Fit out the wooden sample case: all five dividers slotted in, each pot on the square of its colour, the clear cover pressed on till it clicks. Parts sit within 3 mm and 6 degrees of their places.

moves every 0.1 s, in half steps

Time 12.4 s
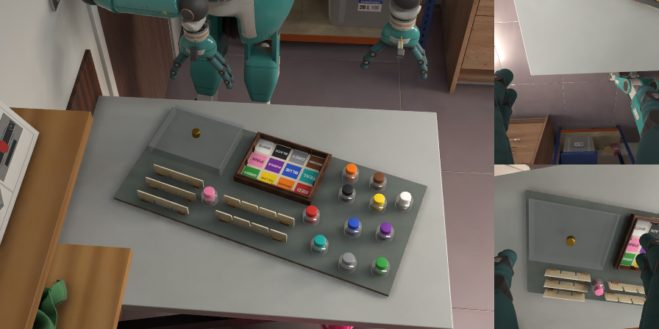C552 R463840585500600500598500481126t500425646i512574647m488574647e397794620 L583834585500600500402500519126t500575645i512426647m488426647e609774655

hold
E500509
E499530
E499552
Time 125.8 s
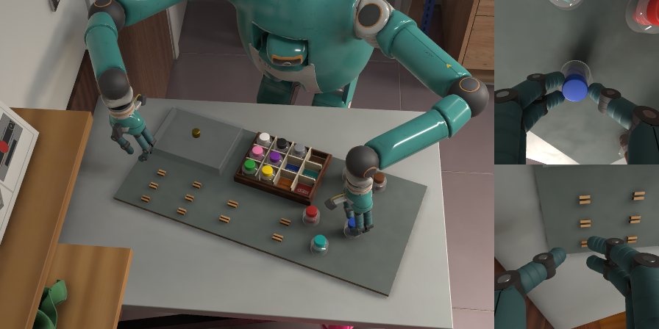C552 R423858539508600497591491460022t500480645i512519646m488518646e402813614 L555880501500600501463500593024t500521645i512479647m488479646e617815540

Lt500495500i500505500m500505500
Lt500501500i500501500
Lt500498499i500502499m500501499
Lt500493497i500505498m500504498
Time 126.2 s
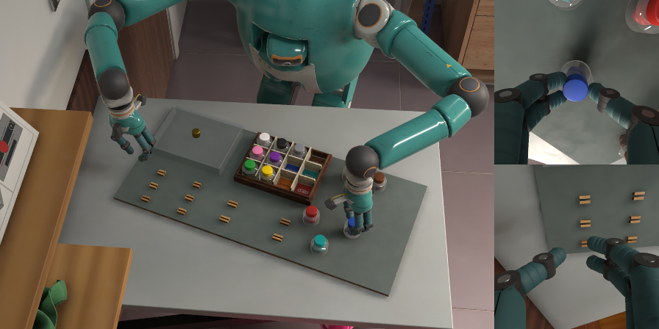C552 R423858539508600497591491460022t500480645i512519646m488518646e402813614 L555879501500600500463500593021t500520646i512481647m488482647e617815540

L500496500t500488496i500507498m500506498
L500482498i500508498m500507498
L498464500
L496440504i500509497m500508497
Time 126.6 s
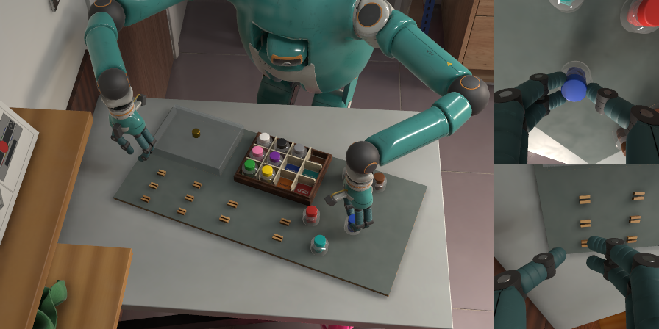C552 R423858539508600497591491460022t500480645i512519646m488518646e402813614 L554874501500600501463499593019t500518645i512482647m488482646e617814540

L491424512
L472436535
L453458560e490484494
L441480575500500500500e479488489
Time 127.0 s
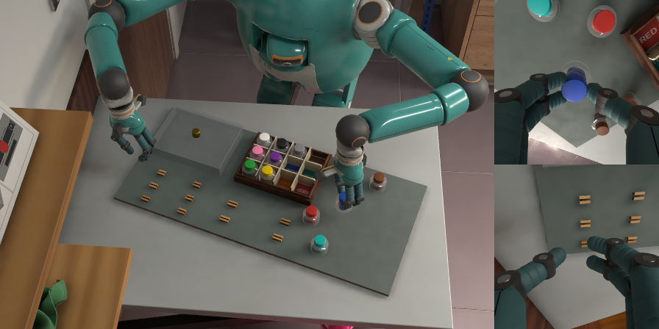C552 R423858539508600497591491460022t500480645i512519646m488518646e402813613 L547862510500600500463500593018t500518645i512482646m488482646e616810540

L440494579e475500485
L440500579
L440502579
L438498579500500502500
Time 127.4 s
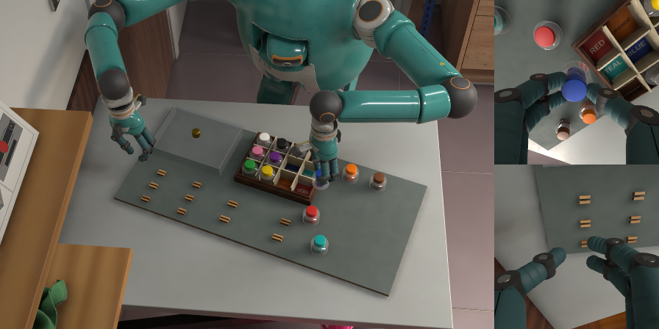C552 R423858539508600497591491460022t500480645i512519646m488518646e402813613 L534862527500600500463500593018t500518645i512482646m488482646e609811536

L438500581
L440500579
L443504573
L459516554
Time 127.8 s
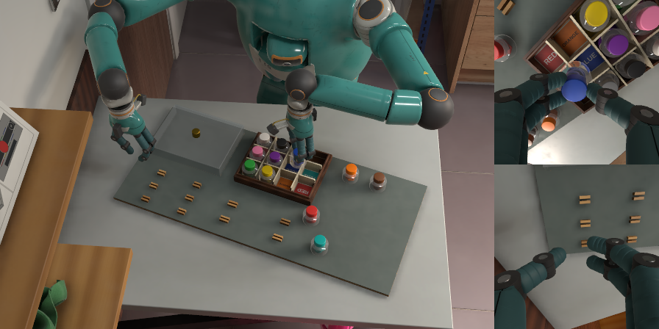C552 R423858539508600497591491460022t500480645i512519646m488518646e402813613 L522863544500600500464500593018t500518645i512482646m488482646e595814530

L476526533
L489520515
hold
hold
hold
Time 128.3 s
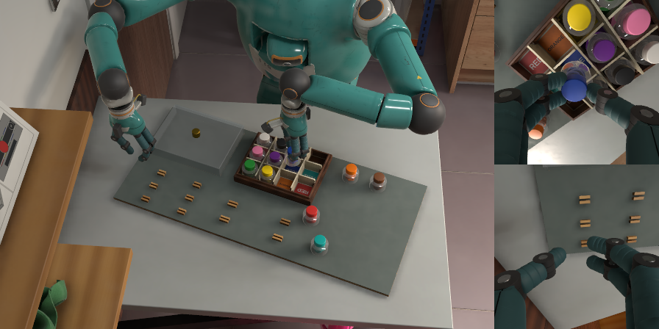C552 R423858539508600497591491460022t500480645i512519646m488518646e402813613 L519866546500600500463500593018t500518645i512482646m488482646e591816529

L500512500
L500524500e502506500
L500530500
L500528500
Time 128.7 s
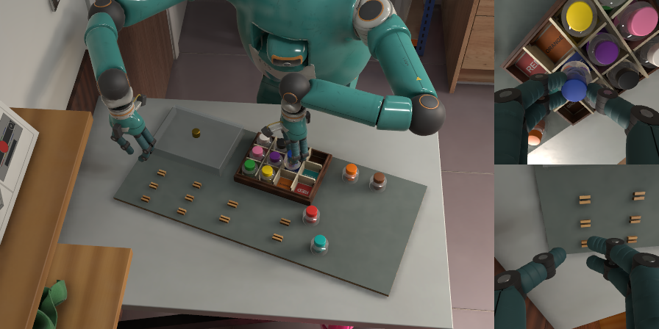C552 R423858539508600497591491460022t500480645i512519646m488518646e402813613 L519869546500600500463500593018t500518645i512482646m488482646e591818529

L500528502
L500526502
L500526500
L500524500
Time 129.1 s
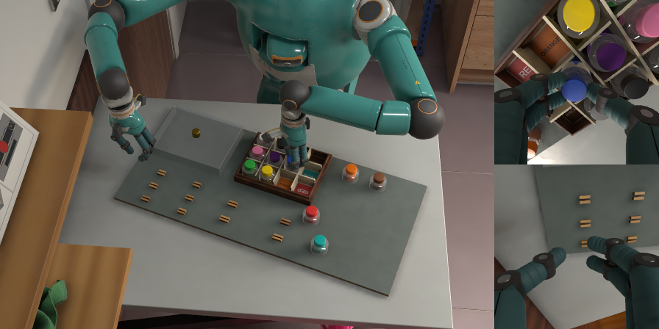C552 R423858539508600497591491460022t500480645i512519646m488518646e402813613 L519876547500600500463500593018t500518645i512482646m488482646e592821529

L500516500
hold
hold
hold
L500500498t500495498i500504499m500503499
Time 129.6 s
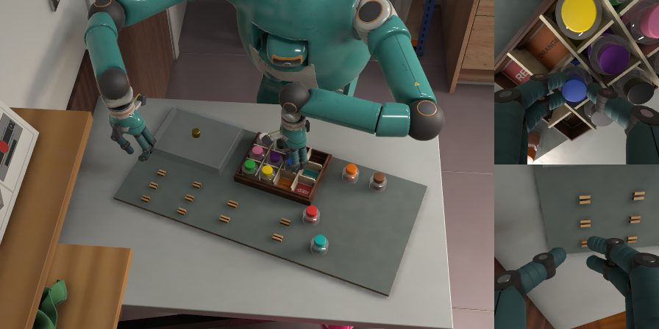C552 R423858539508600497591491460022t500480645i512519646m488518646e402813613 L519878547500600500463500593018t500518645i512482646m488483646e592822529

L500498498t500500501i500501500m500501500
Lt500501500i500498500m500498500
Lt500502500i500497500m500497500
Lt500503499i500496500m500496500
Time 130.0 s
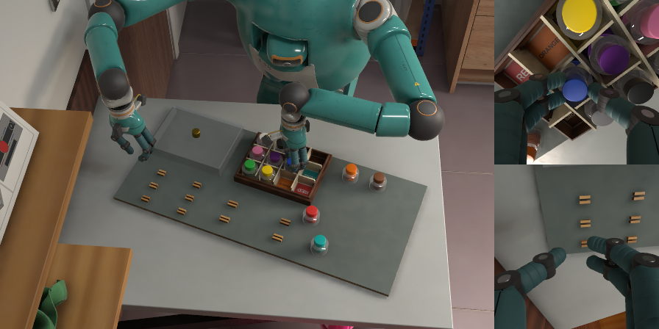C552 R423858539508600497591491460022t500480645i512519646m488518646e402813613 L519878547500600500463500593021t500520646i512481646m488481646e592822529

L500496500t500509499i500491500m500491500
L502480500t500509500i500488500m500488500
L510462498
L542458494i500496500m500496500
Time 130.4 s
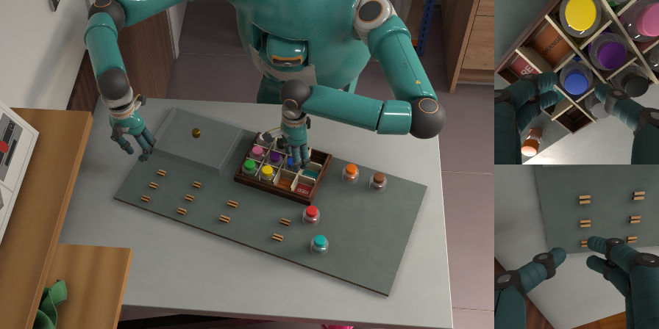C552 R423858539508600497591491460022t500480645i512519646m488518646e402813613 L520873546500600500463500593041t500529645i512471646m488471646e593819529

L576466490
L598482489i500501500m500501501
L606496487
L606504487e609450571
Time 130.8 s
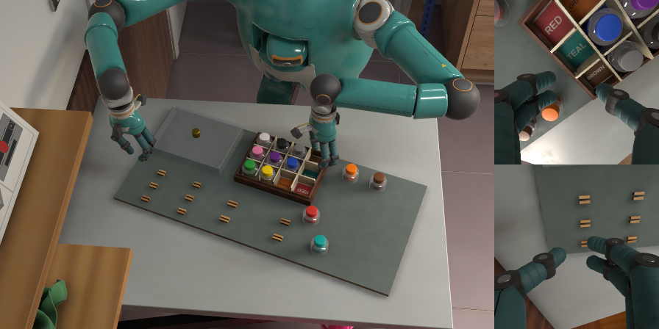C552 R423858539508600497591491460022t500480645i512519646m488518646e402813613 L540869544500600500463500593042t500530645i512470646m488470647e614812538

L600508487e596446578
L576520490e563464561
L546532494e536480536
L520524497e515492515
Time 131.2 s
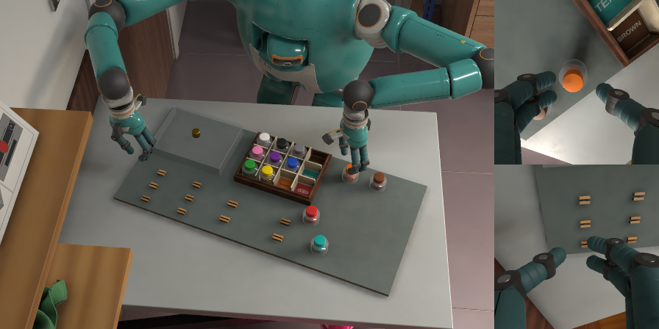C552 R423858539508600497591491460022t500480645i512519646m488518646e402813613 L556873542500600500463500593042t500530645i512470646m488471647e629803552

L506508498
hold
L500498500
hold
hold
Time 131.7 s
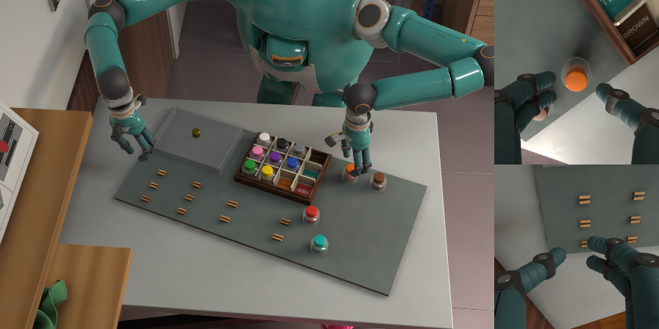C552 R423858539508600497591491460022t500480645i512519646m488518646e402813613 L557874542500600500463500593042t500530645i512470646m488471647e630803552

L500512500t500495500i500504500m500505500
L500524502
L500526502t500495500i500504500m500505500
L500522502t500495500i500504500m500506500
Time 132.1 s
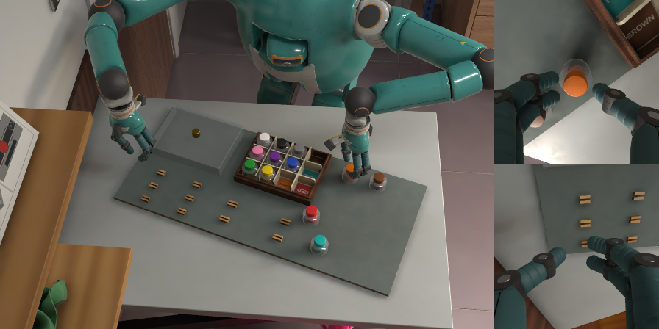C552 R423858539508600497591491460022t500480645i512519646m488518646e402813613 L557878542500600500463500593033t500525645i512474646m488475647e629805551

L500514500t500495500i500504500m500505500
Lt500495500i500504500m500506500
Lt500495500i500504500m500506500
Lt500495500i500504500m500506500
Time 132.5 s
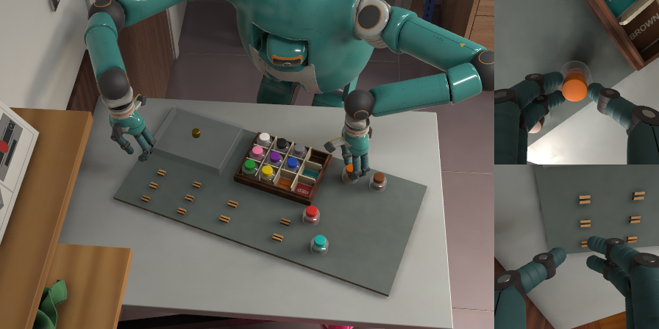C552 R423858539508600497591491460022t500480645i512519646m488518646e402813613 L557880542500600500463500593023t500520645i512478646m488481647e629805551

Lt500501500i500504500m500501499
Lt500501500i500504500m500500499
Li500504500
L500498500t500497499i500499500m500502500
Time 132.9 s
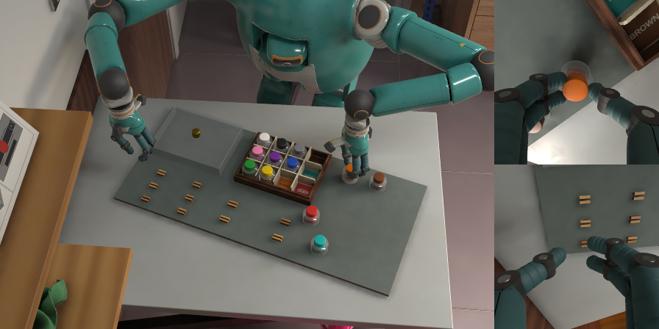C552 R423858539508600497591491460022t500480645i512519646m488518646e402813613 L557880542500600500463500593022t500520646i512482647m488481647e629805551

L500480500t500493498i500502499m500505499
L498456500t500492498i500503499m500506499
L486432497i500505498m500506498
L470420493t500493498i500506498m500507498
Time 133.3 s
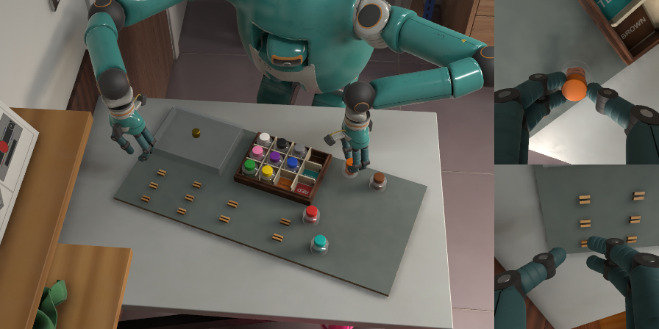C552 R423858539508600497591491460022t500480645i512519646m488518646e402813613 L556871542500600500463500593019t500518645i512481646m488482647e629803552

L437438489t500492497i500507498
L409470486m500508497
L395492483t500491496
L393498483t500491497m500508497e389532435
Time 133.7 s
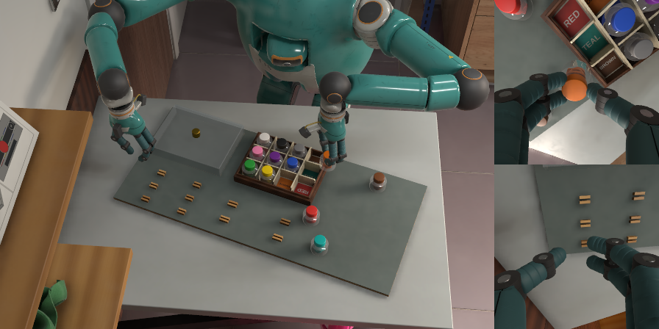C552 R423858539508600497591491460022t500480645i512519646m488518646e402813613 L539862539500600500463500593018t500518645i512482646m488483646e613810538

L391500483500500500500i500507498
L397504485
L421518490t500490496m500509497
L452526492t500489496i500507498
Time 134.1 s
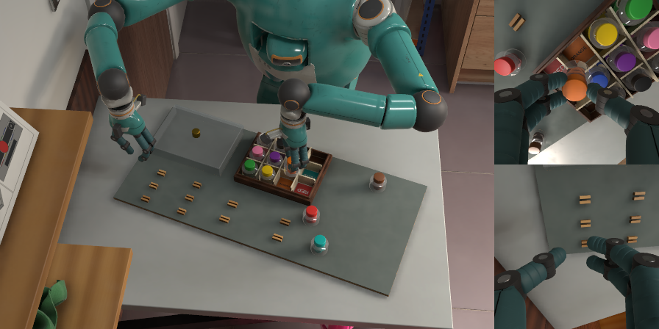C552 R423858539508600497591491460022t500480645i512519646m488518646e402813613 L517864536500600501463500593018t500518645i512482646m488483646e591815529

L478520495
hold
hold
hold
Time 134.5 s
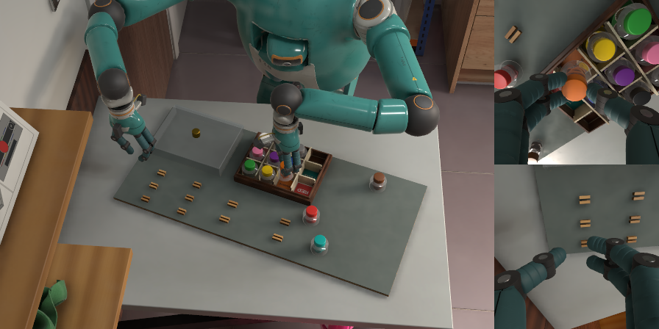C552 R423858539508600497591491460022t500480645i512519646m488518646e402813613 L514866535500600500463500593018t500518645i512482646m488483646e588817528

L502510500
L502520502
L500526502
L500528500
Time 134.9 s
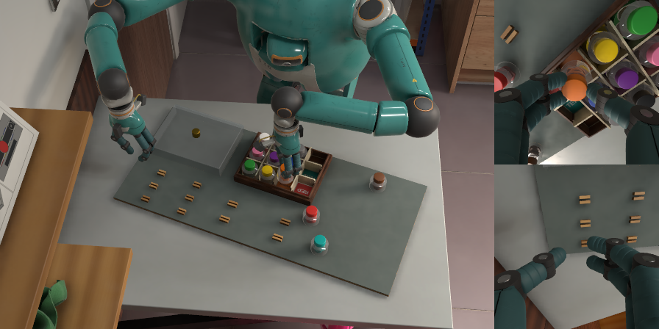C552 R423858539508600497591491460022t500480645i512519646m488518646e402813614 L515869535500600500463500593018t500518645i512482646m488483646e588819529

L500528500
L500526500
L500526500
L500524500
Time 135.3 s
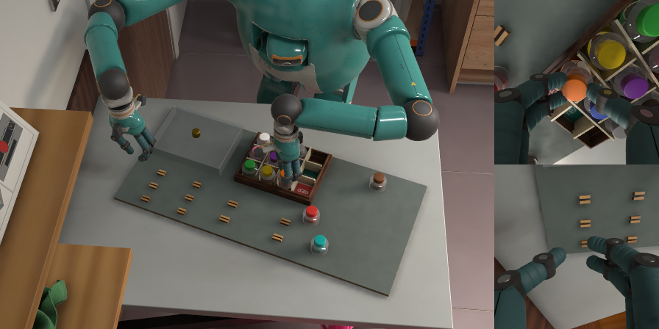C552 R423858539508600497591491460022t500480645i512519646m488518646e402813614 L515876535500600500463500593018t500518645i512482646m488483646e588822529

L500516500
hold
hold
hold
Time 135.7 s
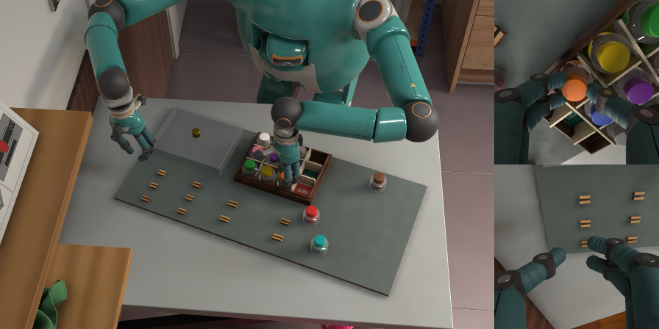C552 R423858539508600497591491460022t500480645i512519646m488518646e402813614 L515878535500600500463500593018t500518645i512482646m488483646e588823529

L500500500t500493497i500505498m500506498
L500498500t500498500i500502500m500502500
Lt500501500i500499500m500499500
Lt500502500i500498500m500498500
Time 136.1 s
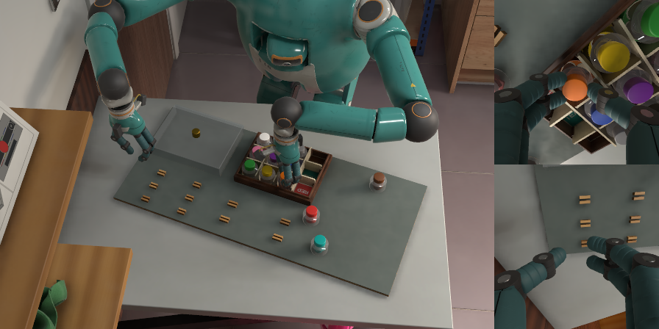C552 R423858539508600497591491460022t500480645i512519646m488518646e402813613 L515877535500600500463500593020t500519646i512482646m488482647e588823529

Lt500503500i500496500m500496500
L500496500t500504500i500495500m500495500
L504480500t500509500i500491500m500489500
L512464499
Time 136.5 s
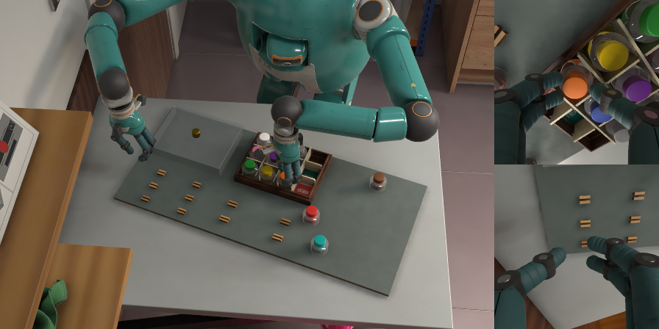C552 R423858539508600497591491460022t500480645i512519646m488518646e402813613 L515876535500600500463500593031t500524646i512476646m488477647e589822529

L542462500m500494500
L576470498
L596484497t500501500
L602494499
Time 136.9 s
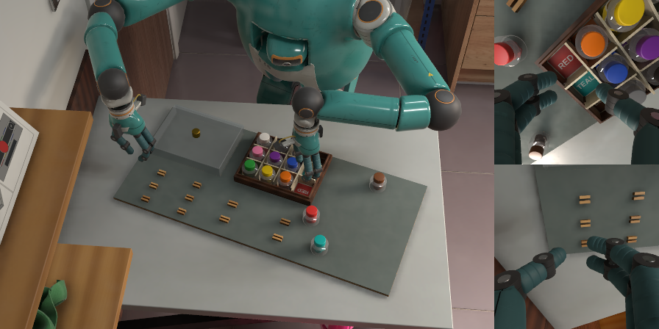C552 R423858539508600497591491460022t500480645i512519646m488518646e402813614 L529869535500600500463500593041t500530646i512471646m488471647e603816533

L604500499e603460555
L604500499e599450565
L602500499e590448574
L604500499e582442584
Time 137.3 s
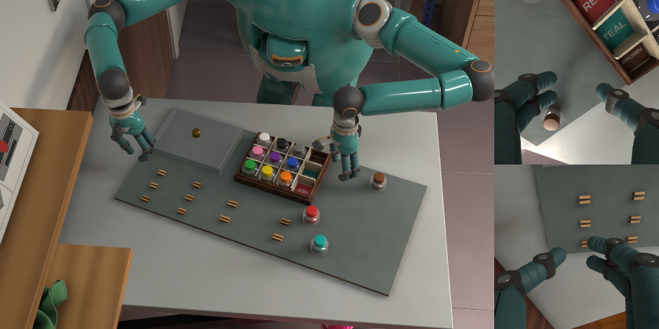C552 R423858539508600497591491460022t500480645i512519646m488518646e402813614 L552869535500600500463500593042t500530646i512471646m488471647e625806547

L602504499
L600510499
L572520499
L542530500
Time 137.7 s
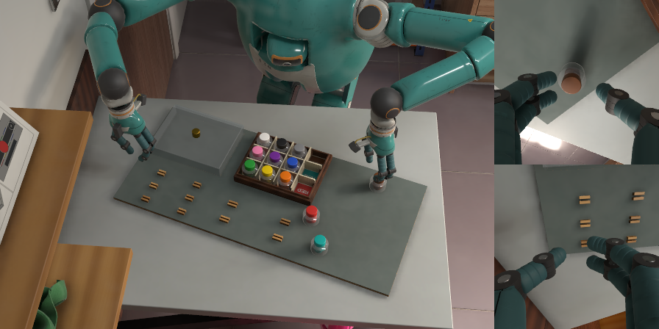C552 R423858539508600497591491460022t500480645i512519646m488518646e402813613 L570871535500600500463500593042t500530646i512471646m488471647e637793565

L520522499
hold
hold
hold
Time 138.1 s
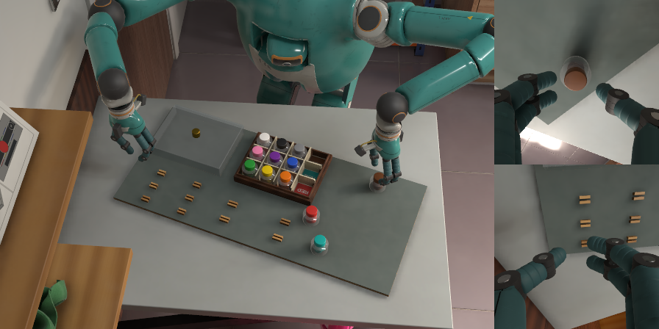C552 R423858539508600497591491460022t500480645i512519646m488518646e402813613 L574874535500600500463500593042t500530646i512471646m488471647e637792566

L498510500t500495500i500505500m500505500
L498522500
L498526500t500494500m500505500
L498522500t500494500i500505500m500505500
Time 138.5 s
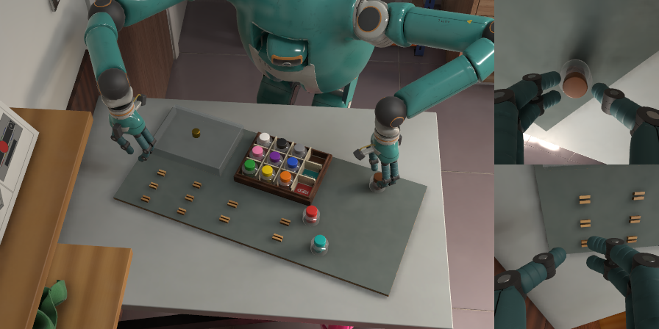C552 R423858539508600497591491460022t500480645i512519646m488518646e402813613 L573879535500600500463500593031t500524646i512476646m488476647e637794565

L500512500t500495500i500505500m500505500
L500504500t500494500m500505500
Lt500495500i500505500m500505500
Lt500495500i500505500m500505500
Lt500500499m500501500
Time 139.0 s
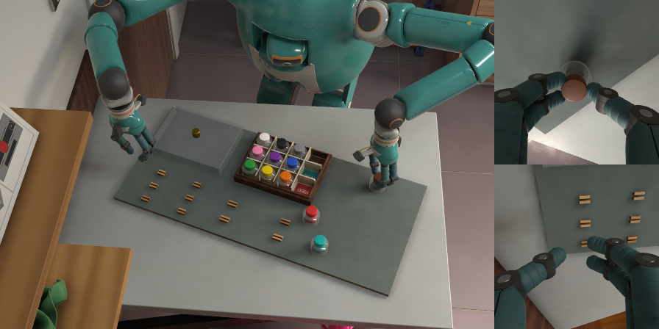C552 R423858539508600497591491460022t500480645i512519646m488518646e402813613 L573880535500600500463500593021t500518646i512481647m488481647e637795564

Lt500495498i500502499m500503499
Lt500491497i500504498m500506498
L500498500t500489496i500505497m500507497
L500480500t500492497i500505498m500506498
